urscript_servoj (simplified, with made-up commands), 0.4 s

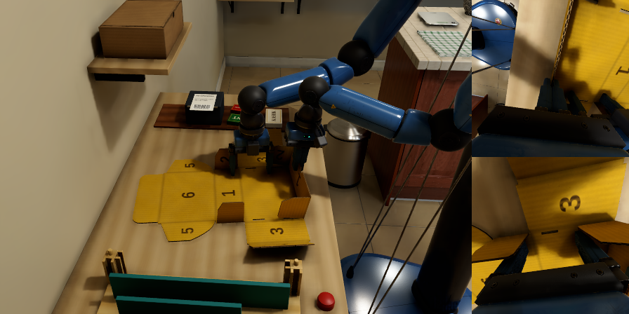R joints -15 31 55 0 -86 -71, 582 -74 15, 0 0 -100, -100 6 0, 94. L joints -32 13 90 -2 -98 -63, 461 -16 59, 9 -1 -100, 99 -8 10, 4. Torso joints 831. Base. Camera 772 906 755, -12 -81 -57, -99 15 0
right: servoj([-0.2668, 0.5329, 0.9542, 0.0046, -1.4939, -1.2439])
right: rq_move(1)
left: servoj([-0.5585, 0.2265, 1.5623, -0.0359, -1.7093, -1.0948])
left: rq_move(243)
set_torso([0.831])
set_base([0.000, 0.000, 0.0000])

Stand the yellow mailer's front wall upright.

right: servoj([-0.2645, 0.5419, 0.9433, 0.0041, -1.4901, -1.2444])
left: servoj([-0.5574, 0.2282, 1.5578, -0.0332, -1.7107, -1.0952])
left: rq_move(200)
set_torso([0.830])
set_base([0.001, 0.000, -0.0006])
